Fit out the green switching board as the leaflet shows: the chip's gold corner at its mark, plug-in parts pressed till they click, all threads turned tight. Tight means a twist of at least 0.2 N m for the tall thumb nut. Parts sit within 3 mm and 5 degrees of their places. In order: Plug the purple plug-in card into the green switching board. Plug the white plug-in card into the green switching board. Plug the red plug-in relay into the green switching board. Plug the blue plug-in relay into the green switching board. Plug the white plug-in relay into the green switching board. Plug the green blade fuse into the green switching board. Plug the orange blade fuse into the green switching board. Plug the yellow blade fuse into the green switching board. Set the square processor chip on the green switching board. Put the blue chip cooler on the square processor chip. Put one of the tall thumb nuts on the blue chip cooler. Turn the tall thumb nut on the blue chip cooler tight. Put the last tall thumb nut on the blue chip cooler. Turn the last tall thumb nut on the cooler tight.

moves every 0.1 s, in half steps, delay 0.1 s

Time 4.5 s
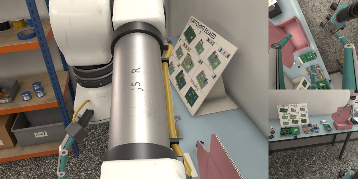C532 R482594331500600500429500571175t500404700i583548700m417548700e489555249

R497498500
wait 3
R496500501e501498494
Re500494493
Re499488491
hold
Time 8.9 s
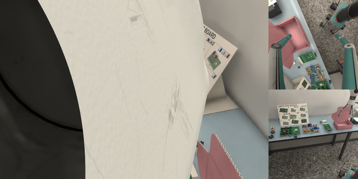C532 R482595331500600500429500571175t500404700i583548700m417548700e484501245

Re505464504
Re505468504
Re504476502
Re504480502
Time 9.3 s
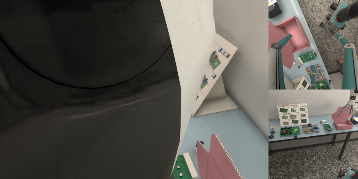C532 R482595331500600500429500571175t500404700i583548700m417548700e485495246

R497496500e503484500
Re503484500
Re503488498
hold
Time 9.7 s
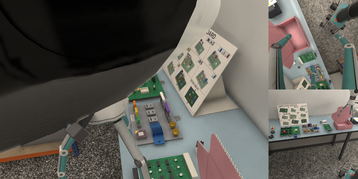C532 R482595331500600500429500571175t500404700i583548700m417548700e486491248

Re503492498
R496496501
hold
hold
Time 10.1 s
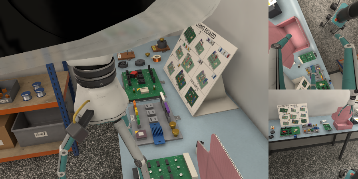C532 R482595331500600500429500571175t500404700i583548700m417548700e486489248

hold
hold
B501502499
B503505497
B506510495
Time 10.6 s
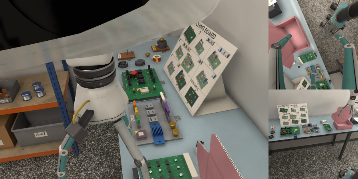C532 R482595331500600500430500571175t500404700i583548700m417548700e486489249

B509515493
B511520490
B514524488
B517529486
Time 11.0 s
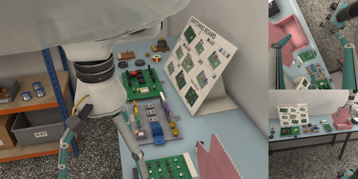C532 R481595335500600500431500573175t500404700i583548700m417548700e484489253

B520533483
B522536481
B525539479
B527543478
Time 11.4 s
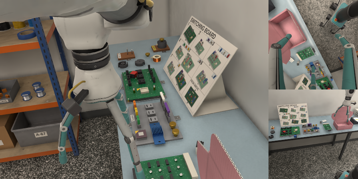C532 R479594346500600500435500576175t500404700i583548700m417548700e478489263

B529547476
B531550474
B533553473
B534556472
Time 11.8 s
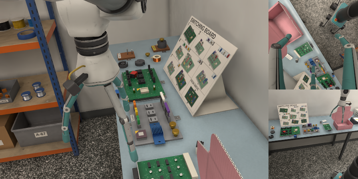C532 R477595360500600500441500581175t500404700i583548700m417548700e470489277

B535558470
B537559469
B538560468
B539562468
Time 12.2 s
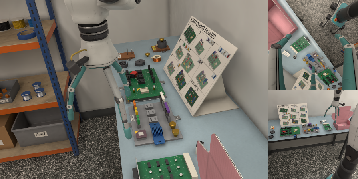C532 R476594380500600500450500586175t500404700i583548700m417548700e459489300

B539563468
B539563467
B540563467
B540563467
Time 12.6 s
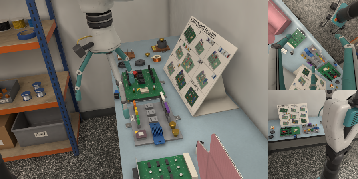C532 R476594397500600500457500590175t500404700i583548700m417548700e454489316

B539563468
B538562468
B538561469
B537559470
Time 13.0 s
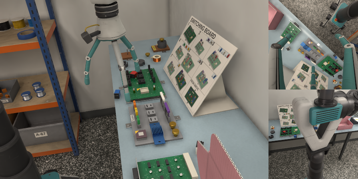C532 R479594418500600500467500595175t500404700i583548700m417548700e447489342

B535557471
B534554472
B533552473
B531549474
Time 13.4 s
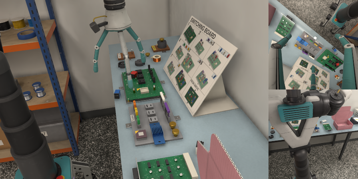C532 R483594433500600500475500597175t500404700i583548700m417548700e445489357

B528547476
B526543478
B524540480
B522536481
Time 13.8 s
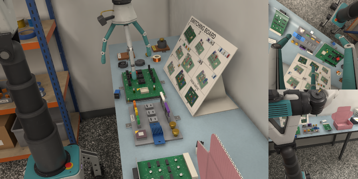C532 R488594448500600500482500598175t500404700i583548700m417548700e444489377

B519531483
B516527486
B513523489
B511519491
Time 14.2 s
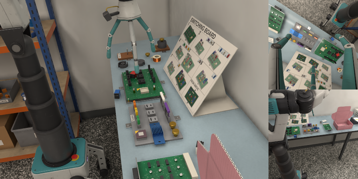C532 R490595455500600500486500599175t500404700i583548700m417548700e444489385

B509514493
B506509495
hold
hold
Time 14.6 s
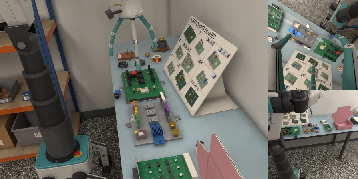C532 R492594458500600500488500599175t500404700i583548700m417548700e444489390

hold
hold
hold
hold
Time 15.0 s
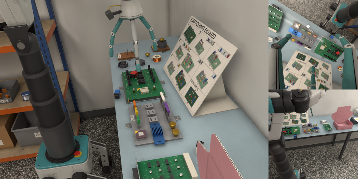C532 R492595457500600500488500599175t500404700i583548700m417548700e444489390

hold
hold
hold
hold
R508506494500496500500t500504500i497498500m503498500e497518492
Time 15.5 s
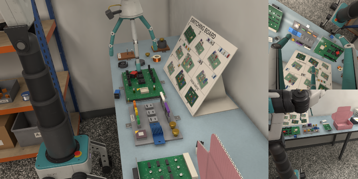C532 R492595458500600500488500599175t500404700i583548700m417548700e444489391

R522514487500490500500t500509500i492495500m508495500e499534488
R536522478500478500500t500512500i490494500m510494500e500548486
R543528470500466500500t500511500i490495500m510495500e500552486
R544532469500452500500t500511500i490495500m510495500e500558486
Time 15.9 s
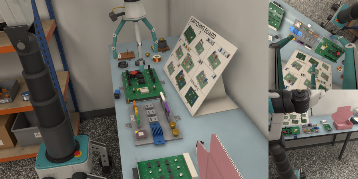C532 R495596456500600500483500599160t500414700i575543700m425543700e445493390

R544534469499442498500t500511500i491495500m509495500e504556492
R545536471499430498500t500511500i491494500m509494500e504542495
R544540472500422497500t500511500i491494500m509494500e509534503
R542542473500416497500t500511500i490494500m510494500e512528506
